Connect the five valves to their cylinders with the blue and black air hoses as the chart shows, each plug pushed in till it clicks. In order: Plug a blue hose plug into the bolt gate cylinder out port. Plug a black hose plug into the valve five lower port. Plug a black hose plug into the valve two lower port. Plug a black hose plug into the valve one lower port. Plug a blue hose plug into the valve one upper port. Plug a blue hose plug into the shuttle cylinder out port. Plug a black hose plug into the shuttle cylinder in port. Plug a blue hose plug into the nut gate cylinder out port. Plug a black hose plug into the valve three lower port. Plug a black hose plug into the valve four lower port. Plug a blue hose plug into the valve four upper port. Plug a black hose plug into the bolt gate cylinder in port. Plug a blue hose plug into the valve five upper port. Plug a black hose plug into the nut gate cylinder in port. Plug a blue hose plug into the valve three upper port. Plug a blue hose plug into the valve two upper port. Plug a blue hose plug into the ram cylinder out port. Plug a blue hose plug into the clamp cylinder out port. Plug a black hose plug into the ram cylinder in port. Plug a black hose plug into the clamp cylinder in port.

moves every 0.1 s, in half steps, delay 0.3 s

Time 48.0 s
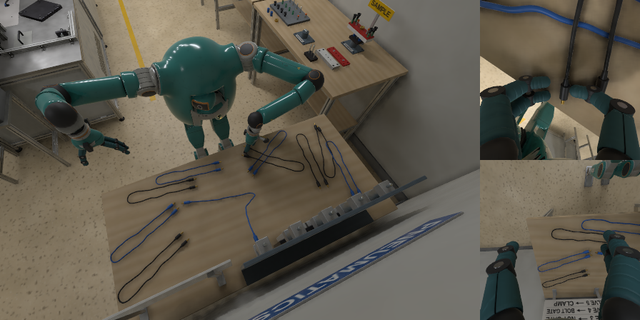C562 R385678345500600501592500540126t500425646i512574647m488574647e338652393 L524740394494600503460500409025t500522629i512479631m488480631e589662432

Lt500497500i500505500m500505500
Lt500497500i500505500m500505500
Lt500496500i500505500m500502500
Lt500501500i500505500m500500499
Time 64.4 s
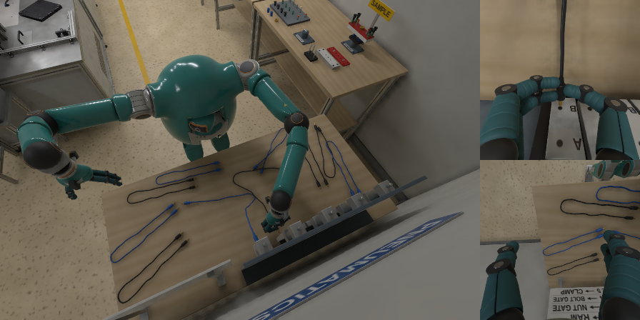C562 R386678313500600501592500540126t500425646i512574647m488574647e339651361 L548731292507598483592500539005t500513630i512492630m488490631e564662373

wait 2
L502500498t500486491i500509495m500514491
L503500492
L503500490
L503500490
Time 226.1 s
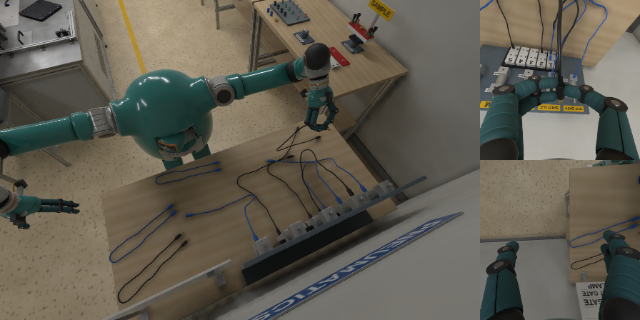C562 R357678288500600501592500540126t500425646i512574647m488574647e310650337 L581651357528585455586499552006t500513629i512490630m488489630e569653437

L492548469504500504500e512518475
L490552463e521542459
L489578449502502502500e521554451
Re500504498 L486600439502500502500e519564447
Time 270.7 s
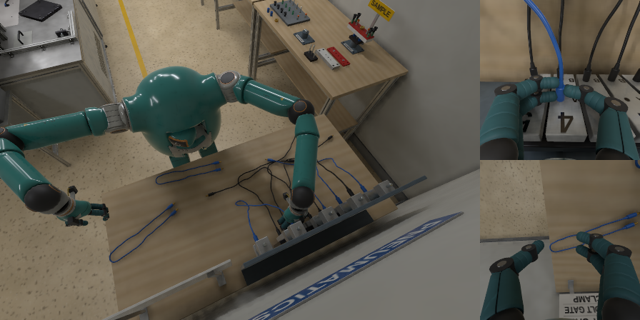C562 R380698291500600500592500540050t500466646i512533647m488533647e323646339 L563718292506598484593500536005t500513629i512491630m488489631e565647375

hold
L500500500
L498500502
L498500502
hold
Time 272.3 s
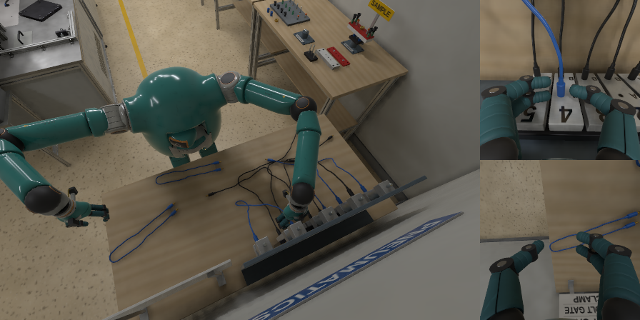C562 R380698291500600500592500540050t500466646i512533647m488533647e323646339 L561712294506598483593500536027t500523630i512479631m488479631e567643379

L418412535502544500500
L411428538502548500500
L401468540502552500500
L395516541502554500500
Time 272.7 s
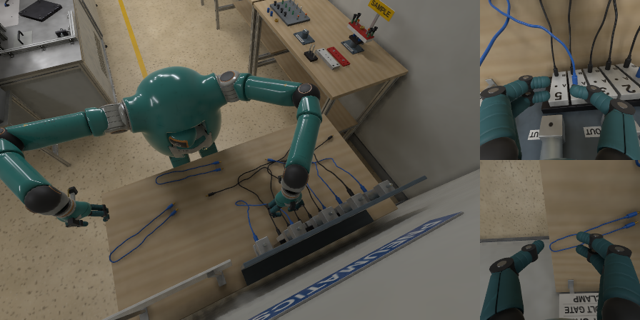C562 R380698291500600500592500540050t500466646i512533647m488533647e323645339 L550695300503598482599500517026t500522630i512479631m488479631e567635383

L393546543502556502500e497508488
L393552543500556502500e493506484
L393552545500556500500
L393552545500556500500
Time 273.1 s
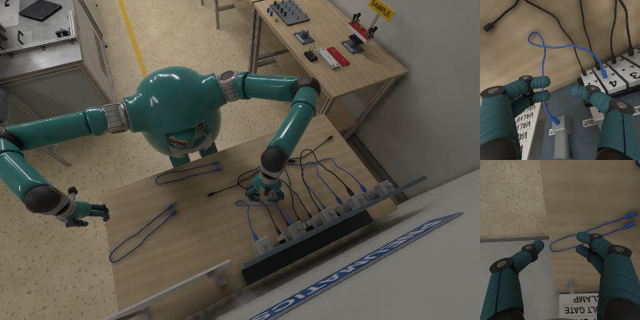C562 R380698291500600500592500540050t500466646i512533647m488533647e323646339 L526690310496598483597499474026t500522630i512479631m488479631e566632384

L393554543502556500500
L395556543502552502500
L399558540500548502500e463522446
L405564538500544500500e460524443
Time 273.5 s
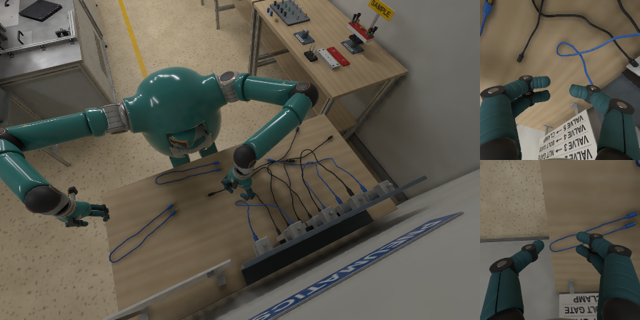C562 R380698291500600500592500540050t500466646i512533647m488533647e323646339 L506700318491599486581499441026t500522630i512479631m488479631e564634379

L428572529500538500500e465534450
L453580521502530500500e473544458
L477576511500522502500e484544473
L492566503500516502500
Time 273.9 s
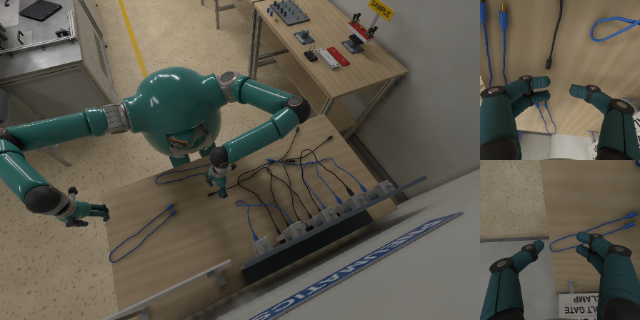C562 R380698291500600500592500540050t500466646i512533647m488533647e323646339 L482714328486599491551499414026t500522630i512479631m488479631e554641364

L498552502
L500540500500502500500
L500522500
L500508500
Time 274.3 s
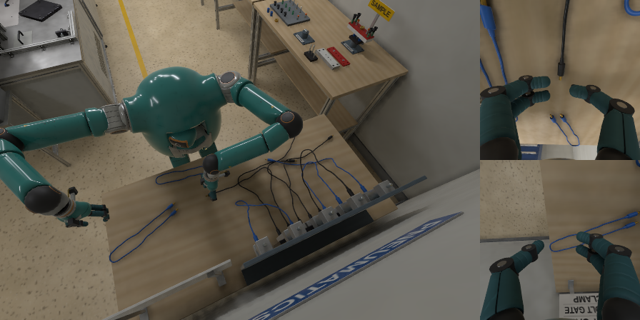C562 R380698291500600500592500540050t500466646i512533647m488533647e323646339 L477728330485599494538500407026t500522630i512479631m488479631e552648360

hold
hold
hold
hold
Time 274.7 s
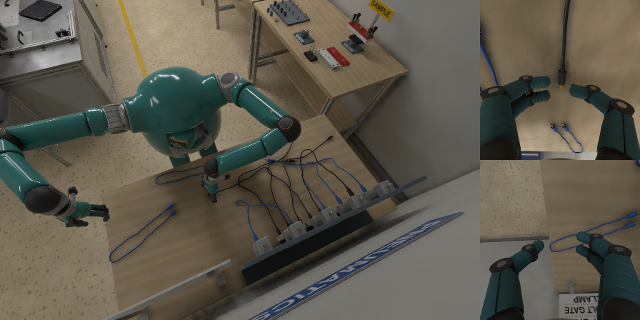C562 R380698291500600500592500540050t500466646i512533647m488533647e323646339 L477734330485599494537500407026t500522630i512479631m488479631e552651359

hold
L502500500
L506504500
L510506501
L512506503
L510506503
L508506503
L506508500
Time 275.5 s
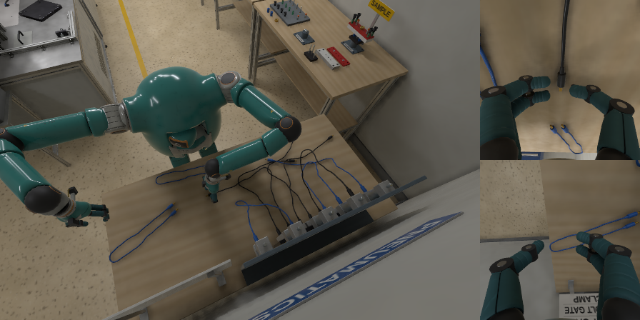C562 R380698291500600500592500540050t500466646i512533647m488533647e323646339 L478735330485599494537500407026t500522630i512479631m488479631e553652360

L502510500
L500510500
L500510500
L500510500
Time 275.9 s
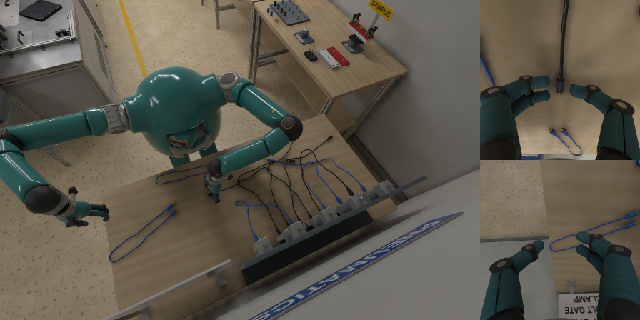C562 R380698291500600500592500540050t500466646i512533647m488533647e323646339 L480736330485599494537500407026t500522630i512479631m488479631e554653361

L500512500
L500512500
L500510500
L500510500
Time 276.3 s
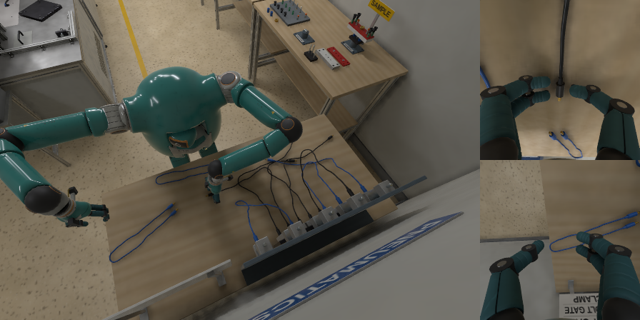C562 R380698291500600500592500540050t500466646i512533647m488533647e323646339 L480738330485599494537500407026t500522630i512479631m488479631e554654361

L500510500
L500500500
hold
hold
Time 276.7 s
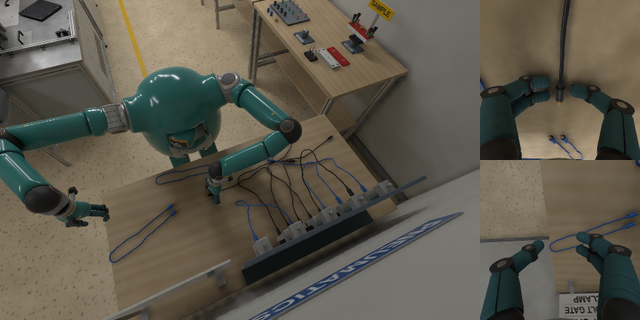C562 R380698291500600500592500540050t500466646i512533647m488533647e323646339 L480740330484599494537500407026t500522630i512479630m488479631e554655360

hold
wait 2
Lt500496500i500504501m500504500
Lt500495500i500505500m500505500
Li500505500m500505500
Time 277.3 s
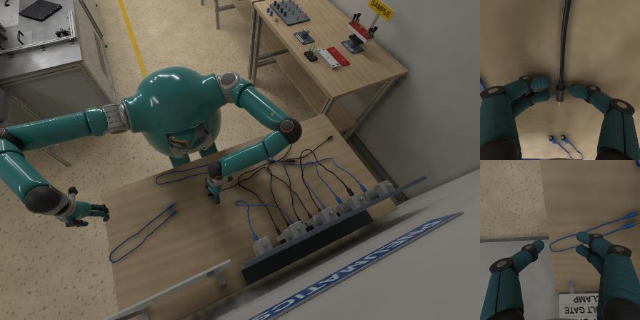C562 R380698291500600500592500540050t500466646i512533647m488533647e323646339 L480740330485599494537500407026t500522630i512479630m488479631e554655360

Lt500497500i500505500m500505500
Lt500497500i500505500m500505500
Lt500497500i500505500m500505500
Lt500497500i500505500m500505500
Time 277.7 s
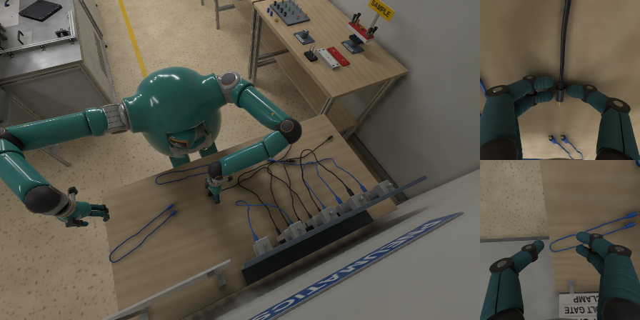C562 R380698291500600500592500540050t500466646i512533647m488533647e323646339 L480740330485599494537500407016t500517630i512484630m488483631e554655360

Lt500496500i500505500m500505500
Lt500501499i500505500m500500499
Lt500495496i500504498m500505497
Lt500489493i500508495m500510495
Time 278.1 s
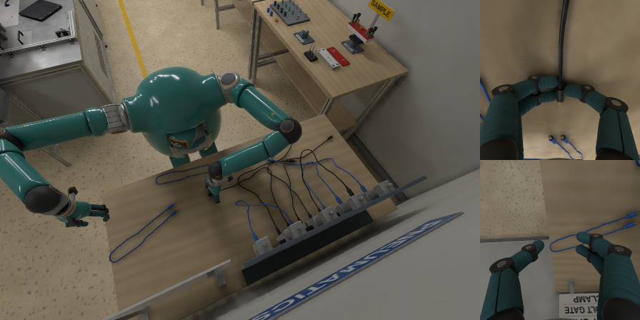C562 R380698291500600500592500540050t500466646i512533647m488533647e323646339 L480740330485599494537500407008t500515630i512490631m488489631e554655360

Lt500484490i500511493m500513493
Lt500485491
L500496500
L500482500
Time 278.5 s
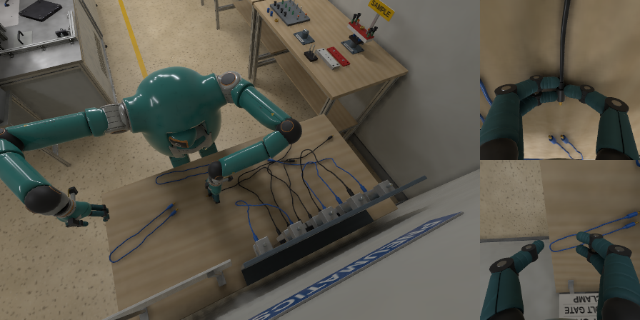C562 R380698291500600500592500540050t500466646i512533647m488533647e323646339 L480740330485599494537500407006t500514629i512492630m488490630e554656360

L502464500m500513493
L506442504500494500500
L511422511500486500500
L517400517500474500500
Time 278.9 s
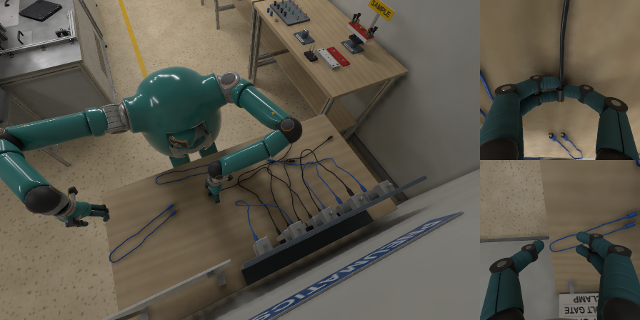C562 R380698291500600500592500540050t500466646i512533647m488533647e323646339 L480738330485599494537500407005t500513629i512492630m488489630e554655361

L523388520500462500500e521424547
L527380520502454500500e518418555
L529378520502450500500e514422559
L531378514502446500500
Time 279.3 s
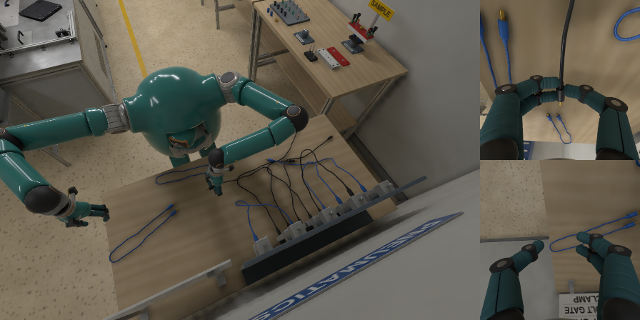C562 R380698291500600500592500540050t500466646i512533647m488533647e323646339 L483719333486599491550500413005t500513629i512492630m488489631e557645366

L534380506502442500500
L539384485500440500500
L542390465500440498500e490452531
L546400443502440498500e477458511
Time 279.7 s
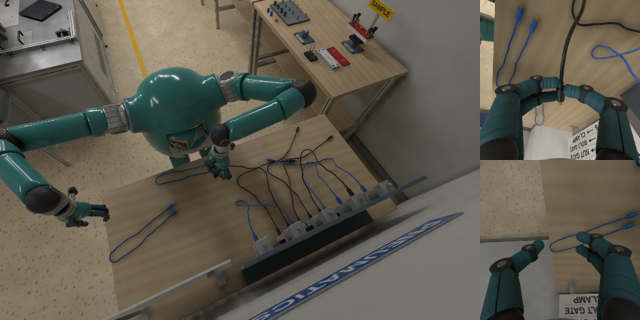C562 R380698291500600500592500540050t500466646i512533647m488533647e323646338 L490693336489599487579500439005t500513629i512492630m488489631e561629379

L547412425502440500500e470466494
L550434409502442500500e468480476
L553448399500442498500e460484463
L551480391498446498500e459498451
